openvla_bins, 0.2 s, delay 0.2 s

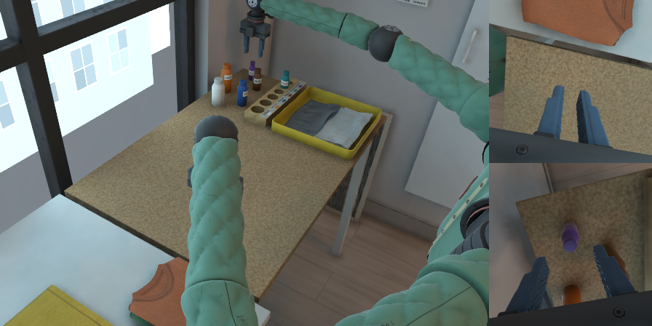R 35 -440 1794, -6 79 61, 85 36 -38, 52. L -66 115 998, -6 78 62, -85 -36 38, 16. Base. Camera 1661, 6 -78 -62

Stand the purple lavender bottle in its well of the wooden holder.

126 142 139 128 128 128 122 128 128 128 128 128 128 38 128 128 128
